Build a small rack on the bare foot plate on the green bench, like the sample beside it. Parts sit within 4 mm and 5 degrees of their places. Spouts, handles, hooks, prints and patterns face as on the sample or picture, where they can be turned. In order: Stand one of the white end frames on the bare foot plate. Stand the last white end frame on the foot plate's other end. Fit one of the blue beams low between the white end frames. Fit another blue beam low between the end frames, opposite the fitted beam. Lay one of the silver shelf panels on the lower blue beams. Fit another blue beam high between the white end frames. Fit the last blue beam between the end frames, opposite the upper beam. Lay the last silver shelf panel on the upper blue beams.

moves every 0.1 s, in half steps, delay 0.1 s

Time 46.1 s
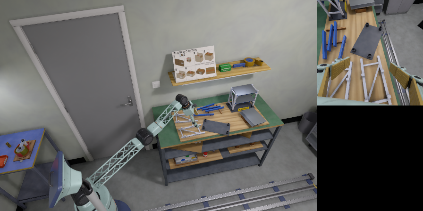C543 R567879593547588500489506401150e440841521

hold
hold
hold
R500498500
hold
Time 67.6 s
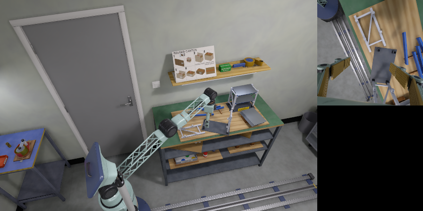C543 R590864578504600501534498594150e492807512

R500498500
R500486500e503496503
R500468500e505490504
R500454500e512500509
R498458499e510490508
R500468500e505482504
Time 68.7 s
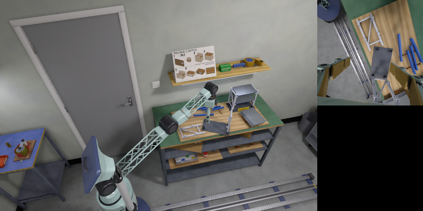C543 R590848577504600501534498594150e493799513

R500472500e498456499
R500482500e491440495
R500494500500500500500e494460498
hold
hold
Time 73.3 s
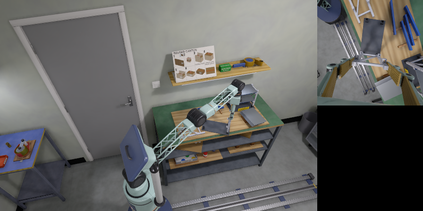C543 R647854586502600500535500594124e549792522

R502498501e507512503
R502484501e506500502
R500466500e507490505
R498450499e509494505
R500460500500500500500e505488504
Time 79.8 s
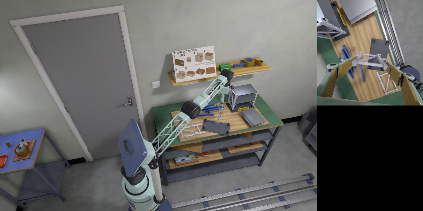C543 R627843612499600501466501406123e540784537

B508495500
R498496499500502500500 B520488500
R498494499 B532479500
B541473500
B546471500
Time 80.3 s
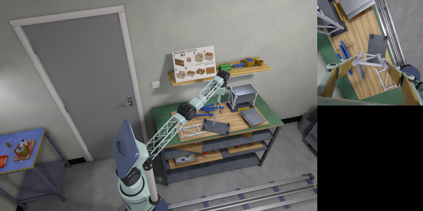C543 R615843610498600501465501406123e531785535

B545471500
B539474500
B529481500
B517490500
hold
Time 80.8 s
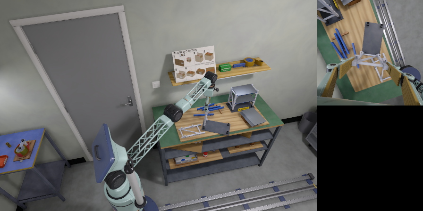C543 R590842607500600501465501406123e504784532

hold
hold
hold
hold
hold
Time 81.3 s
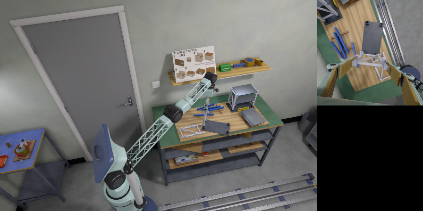C543 R590843607499600501465501406123e504785531

hold
R502504501e511548511
R500514500e520590520
R498522499497498501500e514574514
R494516493
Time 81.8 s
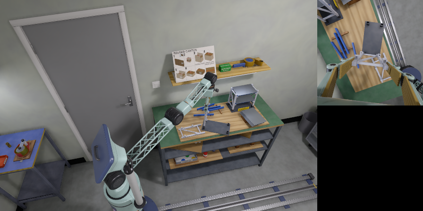C543 R591845607500600501465501406123e505795533

R495500496
hold
R500502500
hold
hold
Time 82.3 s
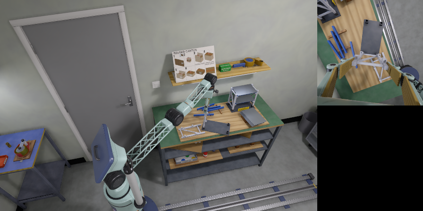C543 R590846606498600500466499406123e506799534

R500504504
R497500501
R501488503
R504496506e502518501
Re504522501
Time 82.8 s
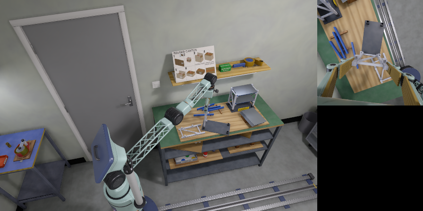C543 R591846607499600500466500406124e505796533

Re500508500
hold
hold
R502498501
R498500495
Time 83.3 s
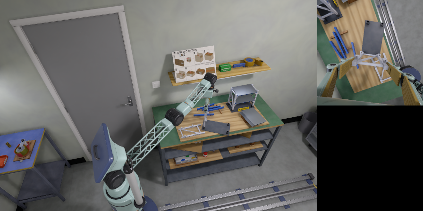C543 R591846608499600500466500406123e506799534

hold
R502498501
hold
hold
R503494503
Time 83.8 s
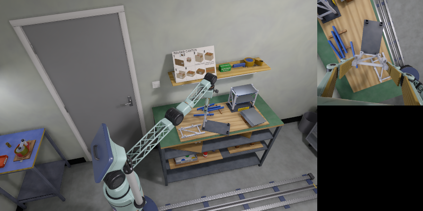C543 R590845607499600500466500406124e506798534

R496498499
R496488499
R503496503
hold
hold
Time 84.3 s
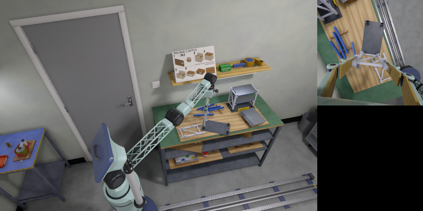C543 R590847607499600500466500406124e506800534

hold
hold
hold
hold
hold
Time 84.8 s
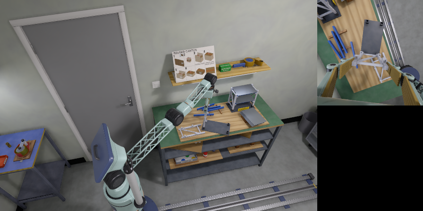C543 R590846607499600500466499406124e506799534

R502502501
R498504499e499506497
R498498499e501518498
R502506501e499516497
R499510497e495494496
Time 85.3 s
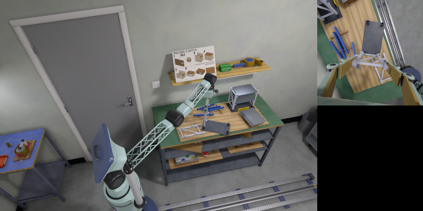C543 R591847608500600501466501406124e507803534

R500494500501500498500e504510500
hold
hold
hold
hold
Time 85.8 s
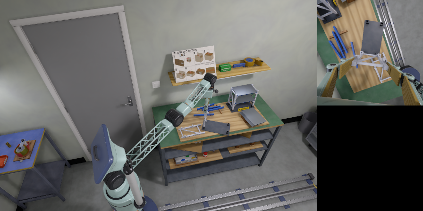C543 R590846607500600501466501406124e506801534

R491478490498500506500
R484440485500500504500
R491420490e493450485
R480412480e485434482
R480400480e480420480
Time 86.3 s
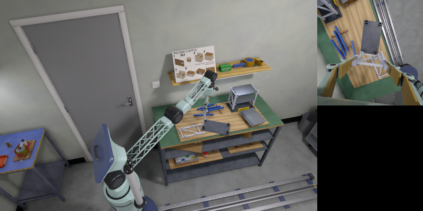C543 R588835605498600501466500406124e505790532

R478412479e478418479
R492462493e491468490
R507522505e506524502
R518570515499502502500e514556507
R516582515
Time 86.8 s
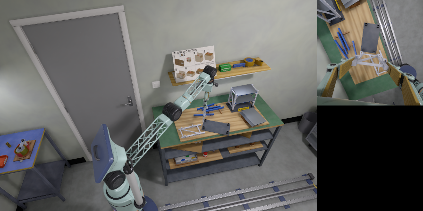C543 R586826603498600501466500406124e502779529

R518574515
R516566515
R511548511
R508532507e507538505
R505514504e503526503
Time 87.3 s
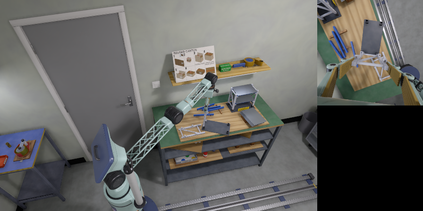C543 R590845606497600501465500406124e505791532

R503510503e501504498
R498504499e499488497
Re497488497
hold
R500496500
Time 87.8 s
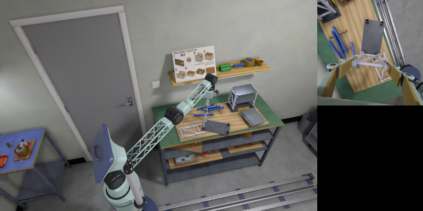C543 R591848607498600501465500406124e505793532

hold
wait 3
Re497490497
hold
hold
hold
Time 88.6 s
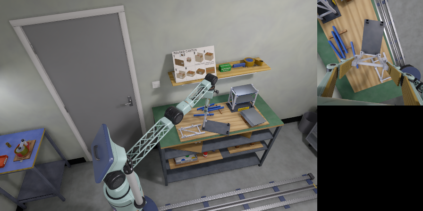C543 R591848607498600501465500406124e505792532

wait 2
R501498498
R500500500
R500502500e501504498
R500504500e501506498
R500504500e499506497
R500504500502500501500e499506497
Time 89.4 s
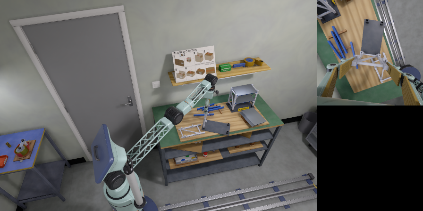C543 R591849607498600500465500406124e505793532

R500504500e501506498
R500506500e501508498
R500504500e500508500
R500504500e500508500
R500506500e500506500
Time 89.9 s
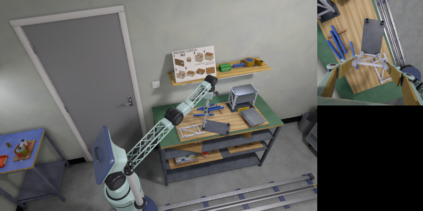C543 R591851607498600501465500406124e505796532

R500506500e500506500
R499504502e498506499
R500502500e500504500
R500502500e500504500
R500500500e500504500
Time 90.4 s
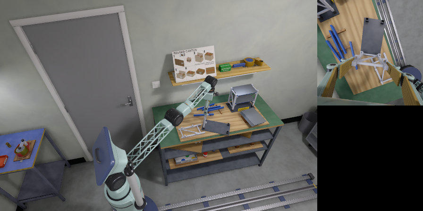C543 R590853607498600501465500406124e505797532

R500500500
hold
hold
R500502500500500500526
hold
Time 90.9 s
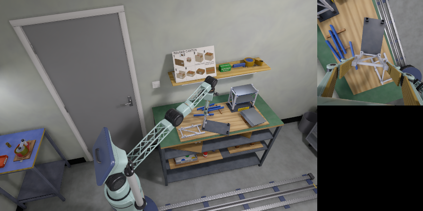C543 R591854607497600501465500406124e505798532

hold
hold
R500500500
hold
R500494500500500500503e500514500
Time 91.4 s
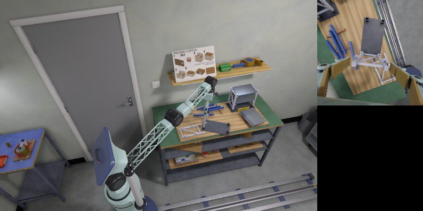C543 R591854607497600501465500406150e505798532

R500472500501500498500e502522501
R501454498503498497500e500504500
R509446493503490493500
R523448483502482490500
R537466480500474489500
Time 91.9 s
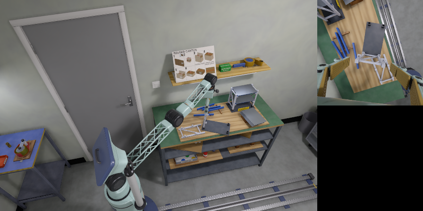C543 R592843606502600503470504405153e506800532

R547480473498468489500
R552486475498464489500
R554490475499464487500e512492485
R551484477499466487500e514504486
R551486483499468487500e513504488
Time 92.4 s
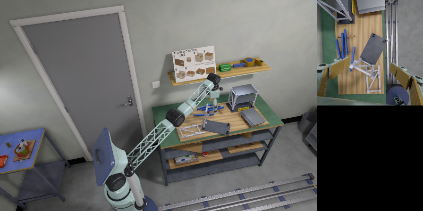C543 R606838598512599504506504400153e508793526

R539488487498476489500e508502495
R526490493499484491500
R515496499
hold
R500500500
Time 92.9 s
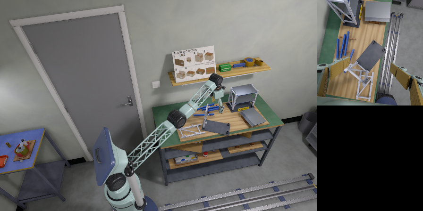C543 R612836596517598506519502402153e510795524

hold
hold
hold
B501499500
B507495500
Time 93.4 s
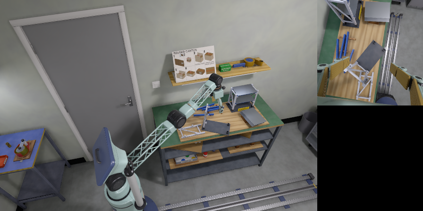C543 R612836596517598505519502402153e510796525

B516490500
B526484500
B534478501
B541473501
B547469501
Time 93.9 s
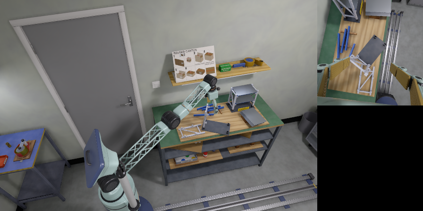C543 R597837594516599505519502402153e498795523

B552467500
B554465500
B555464501
B554465501
B552466501
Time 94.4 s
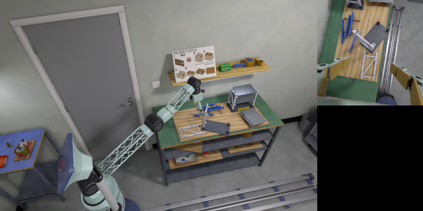C543 R562837589517598505519502402153e464796518

B548469501
B542473501
B535477500
B527482500
B519488500
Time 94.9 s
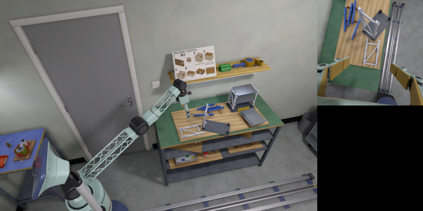C543 R533836585517598506520502402153e432796514

B510494500
hold
hold
hold
hold
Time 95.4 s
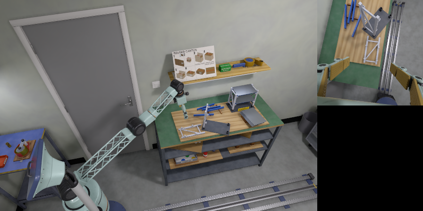C543 R531837585517598505520502402153e429796513

hold
hold
hold
hold
R500504500e500504500
R500516500e500516500
